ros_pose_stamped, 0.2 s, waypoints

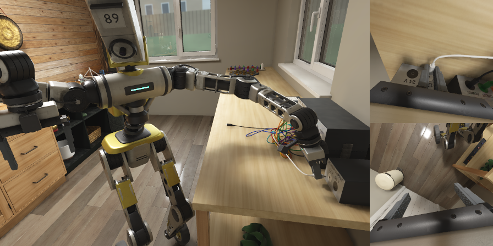R 314 -343 260, 0 0 -100, 0 100 0, 110. L 619 385 44, 24 23 -94, -70 72 0, 12. Base. Camera 881 -295 507, -78 49 -38, 56 83 -6
right_pose: {position: {x: 0.3142, y: -0.3433, z: 0.2598}, orientation: {x: 0.001, y: 1.000, z: 0.000, w: 0.000}}
right_gripper: {position: 0.1100}
left_pose: {position: {x: 0.6188, y: 0.3853, z: 0.0441}, orientation: {x: -0.371, y: 0.913, z: 0.063, w: 0.157}}
left_gripper: {position: 0.0121}
base: {forward: 0.0000, left: 0.0000, turn_left: 0.000}

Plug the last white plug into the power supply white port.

right_pose: {position: {x: 0.3142, y: -0.3434, z: 0.2599}, orientation: {x: 0.001, y: 1.000, z: 0.000, w: 0.000}}
left_pose: {position: {x: 0.6269, y: 0.3922, z: 0.0421}, orientation: {x: -0.372, y: 0.913, z: 0.062, w: 0.158}}
left_gripper: {position: 0.0000}
